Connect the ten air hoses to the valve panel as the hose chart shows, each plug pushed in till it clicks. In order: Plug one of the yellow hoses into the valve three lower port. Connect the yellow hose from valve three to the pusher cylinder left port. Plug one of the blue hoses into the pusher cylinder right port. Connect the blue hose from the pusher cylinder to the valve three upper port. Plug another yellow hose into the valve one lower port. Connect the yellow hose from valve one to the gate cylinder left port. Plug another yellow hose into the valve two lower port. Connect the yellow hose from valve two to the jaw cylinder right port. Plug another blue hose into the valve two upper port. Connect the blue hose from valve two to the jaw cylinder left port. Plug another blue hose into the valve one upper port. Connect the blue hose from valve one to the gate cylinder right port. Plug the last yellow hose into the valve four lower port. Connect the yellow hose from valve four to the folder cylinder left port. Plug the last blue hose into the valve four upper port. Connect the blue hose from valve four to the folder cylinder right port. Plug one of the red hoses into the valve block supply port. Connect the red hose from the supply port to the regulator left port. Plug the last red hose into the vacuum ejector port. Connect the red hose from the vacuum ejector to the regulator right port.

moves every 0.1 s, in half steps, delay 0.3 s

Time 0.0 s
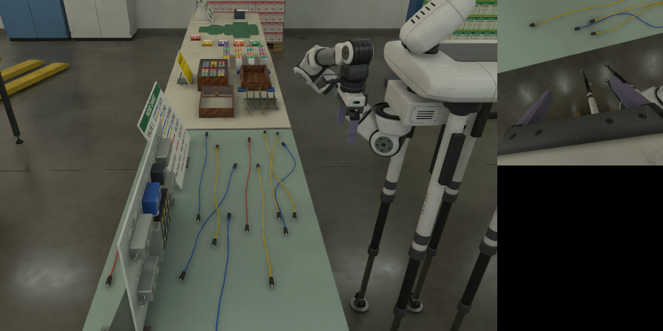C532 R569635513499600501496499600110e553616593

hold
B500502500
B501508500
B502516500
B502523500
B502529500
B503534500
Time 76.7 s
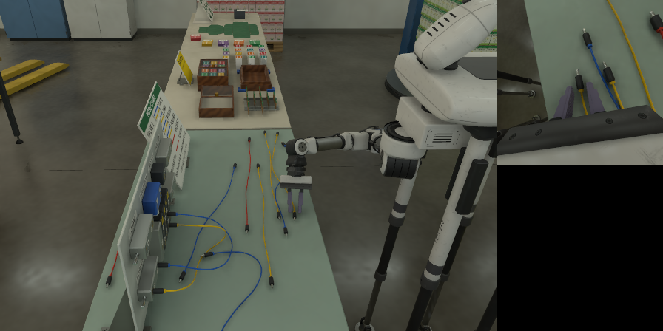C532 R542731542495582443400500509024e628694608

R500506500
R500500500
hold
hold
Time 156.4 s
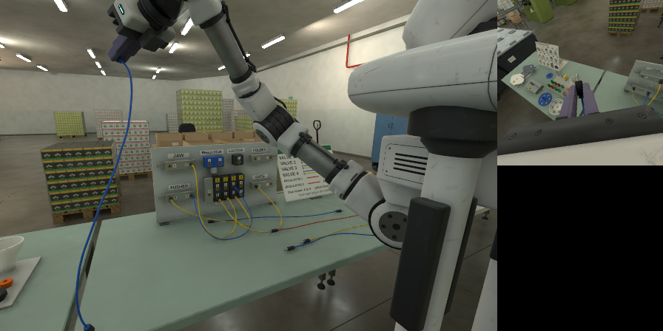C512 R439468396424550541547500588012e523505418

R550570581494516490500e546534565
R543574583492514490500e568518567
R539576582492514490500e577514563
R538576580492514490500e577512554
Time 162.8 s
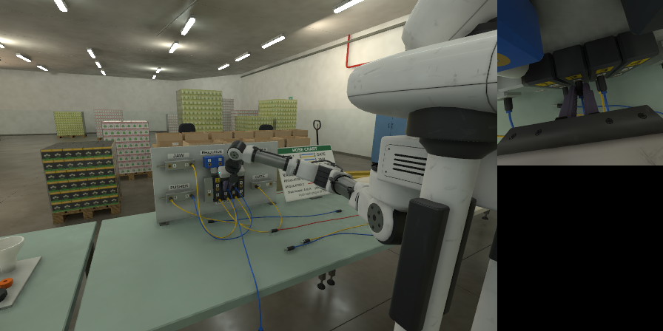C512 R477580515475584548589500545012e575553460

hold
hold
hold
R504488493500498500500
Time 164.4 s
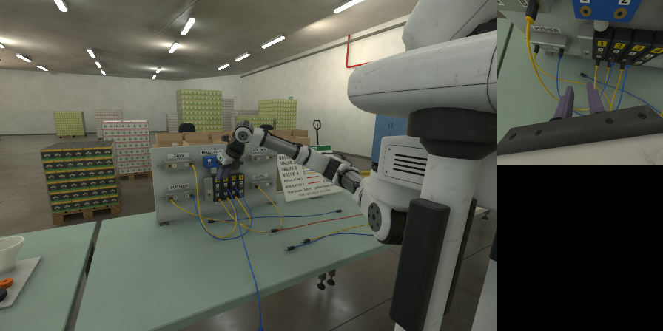C512 R473560479454583531555500584024e582547460

R479504418500462500500
R477504418500462502500e487508501
R479504418500462502500
R481504419500462502500
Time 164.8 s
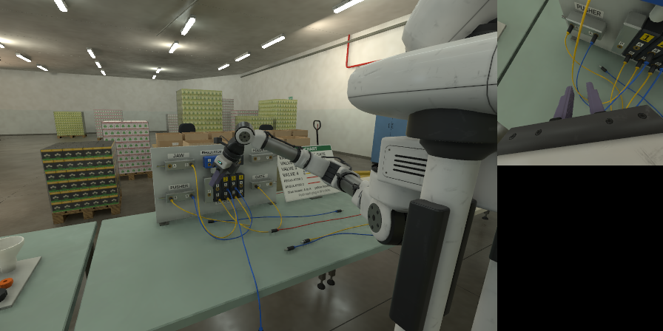C512 R469561463448583518532499595024e581551460

R480504417498462501500
R477508420498462500500
R476516422500462500500
R473528427500462502500e468522494
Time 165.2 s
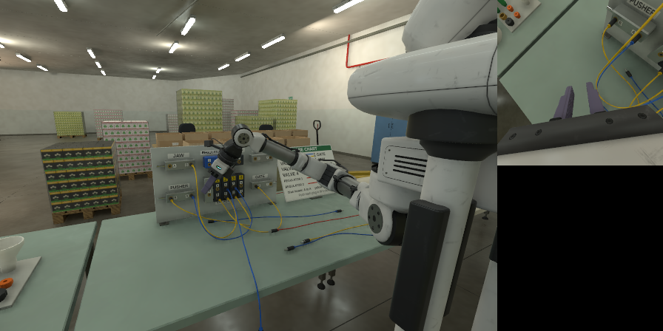C512 R464562445444583502504500600024e576553460

R467544434500462502500e465532491
R466554448500468502500e466536489
R468556463498476501500e475532492
R478542480498484500500e481524493
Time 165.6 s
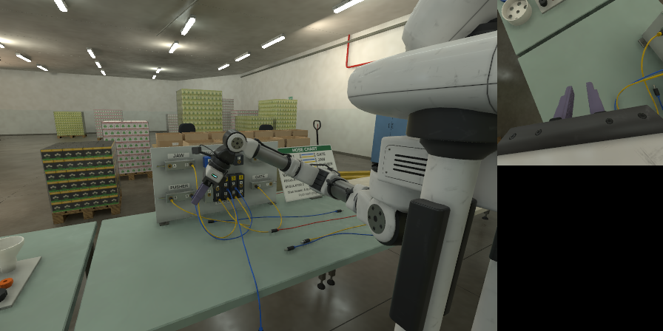C512 R458568429445582486475499597024e569558458

R491518494500492500500
R499502498
hold
hold
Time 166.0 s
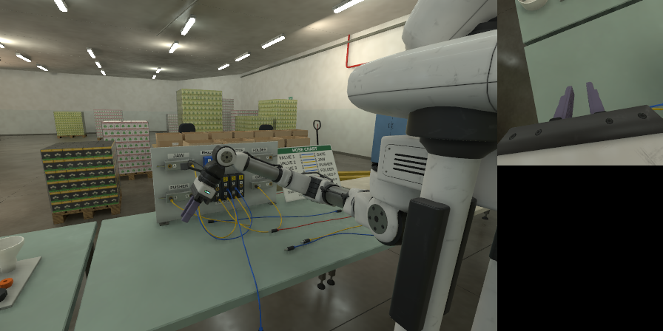C512 R452576424447582479463500593024e564564457

R512504495500492498511
R523510489501482496500
R537514485503474495500
R544518480504468493500
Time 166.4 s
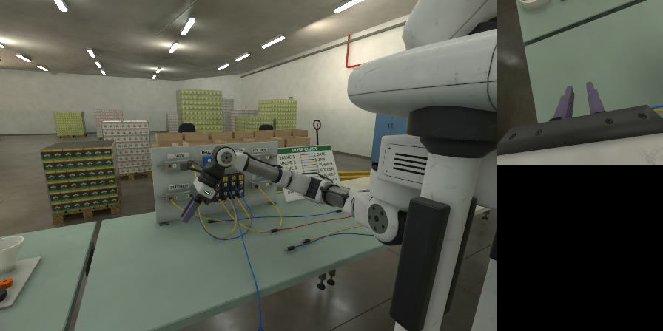C512 R454577423448582478461500592024e565564457

R549520479506466491500
R549520479506464491500
R549520477506464491500e512498503
R549522477506464491500
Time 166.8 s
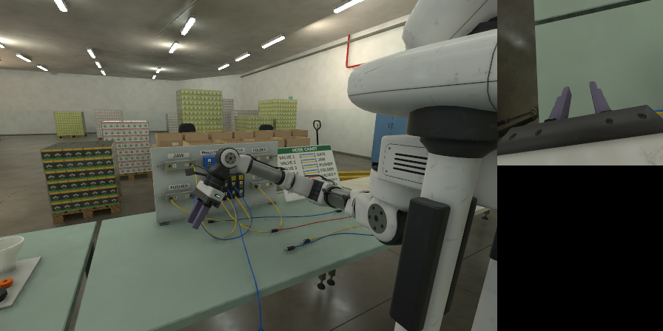C512 R463581419458586470441499581035e568566457

R549520479508464494500
R549520479508466494500
R549520479508466494500
R549520479508464494500
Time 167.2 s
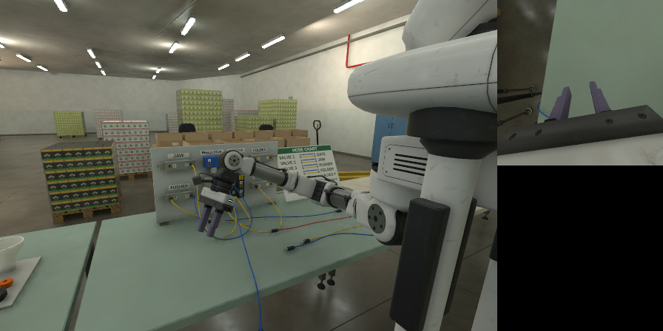C512 R473585414472589465421499562035e570567458

R550522480507464496500
R550524480509466496500e512500501
R549526479509466496500
R549526479509464496500
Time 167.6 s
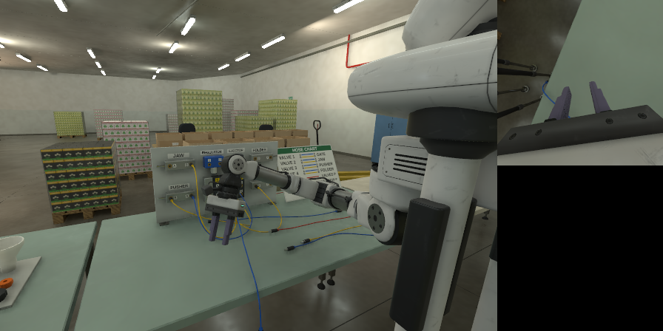C512 R484590410485592465408500539035e573569457

R550532480509464498500
R550534480511464499500
R549538479510464500500
R548542481510466500500
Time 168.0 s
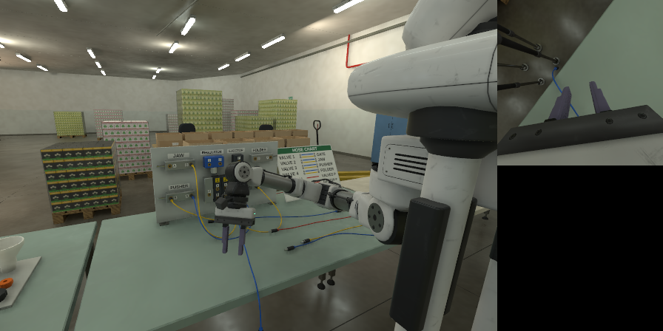C512 R495596405496595469401500513035e575570458

R541538485508472500500e518504500
R530530487506480500500e514488503
R516518492502488500500e508486502
R505506497500496500500
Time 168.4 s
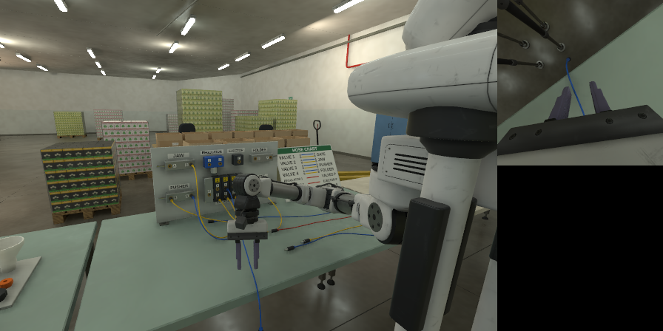C512 R505605401503597477401500488035e579573457

R500500500
hold
R500502500
R502514500500498500500
R502528500500494500500
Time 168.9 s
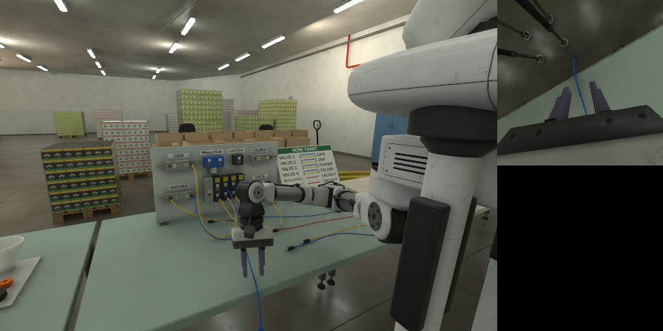C512 R507608400504597478401500483035e581571458

R502534500
R502532500500498500500
R500520500
hold
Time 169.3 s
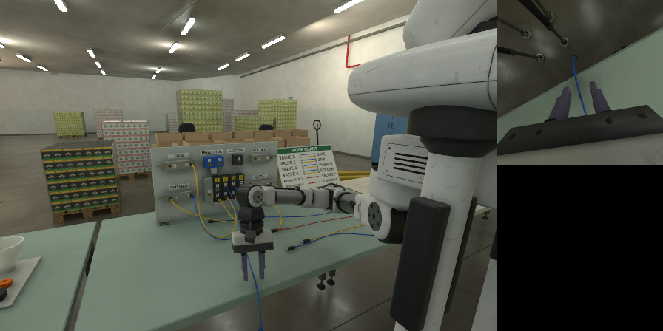C512 R507613400504597478402500480035e581574457

hold
hold
R501500502500500500464
hold
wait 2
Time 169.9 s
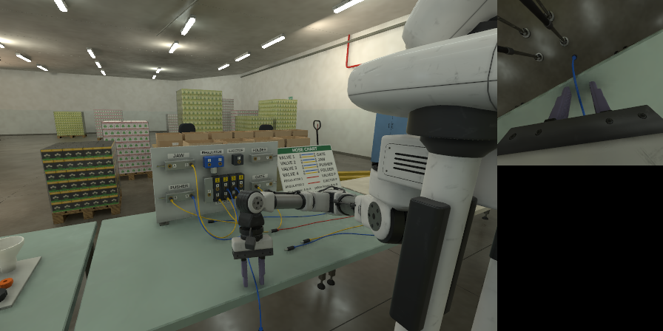C512 R508615401505597478402500480035e582575457

hold
hold
hold
hold
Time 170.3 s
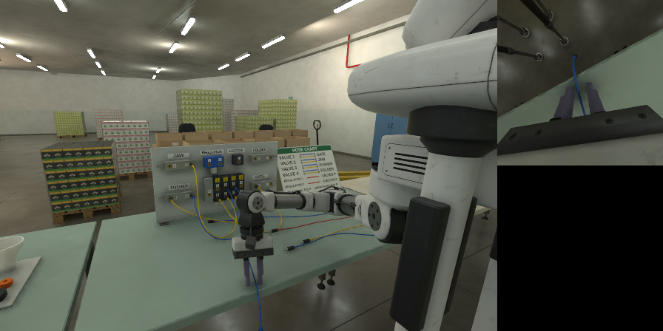C512 R508615401505597478402500480003e582575457

hold
R500496500
R500474500
R500450500498502500500
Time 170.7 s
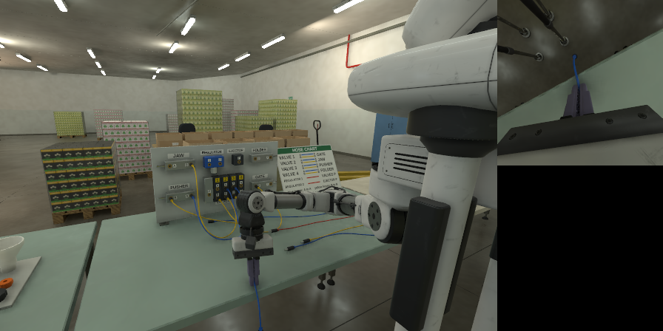C512 R508615401505597478402500480002e582575457

R500432500496504499500e492466508
R500420502496506499500e491452510
R498416501496506499500e495428513
R494418500494508499500e495424511
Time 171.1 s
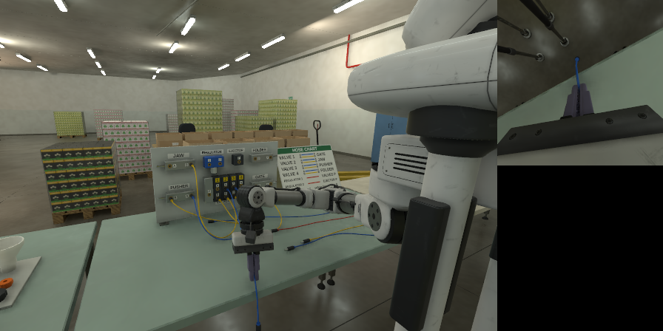C512 R508608401504597477402500481002e581571458

R480422499494514499500e486442507
R461430499492522498500e471456501
R443448496492530498500
R433466496492536500500
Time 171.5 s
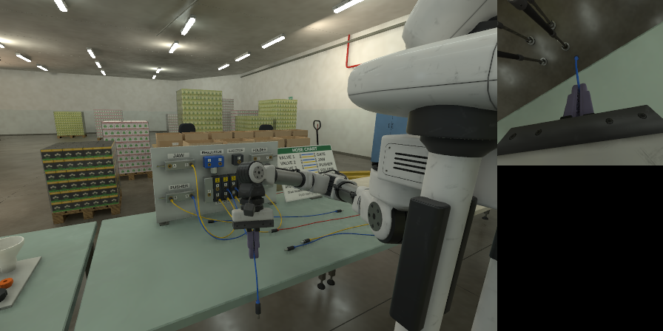C512 R506589400503596474401500487002e579556460

R429480497493536502500
R427488496493536502500
R424492498493538502500e463490493
R421496503493538502500e459502490
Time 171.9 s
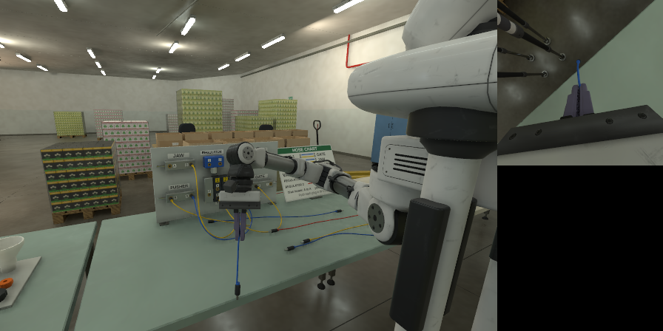C512 R494579400497595468401500511002e570551459

R418500506493536502500
R415502510493536504500
R414506514493536504500
R414510515492534506500
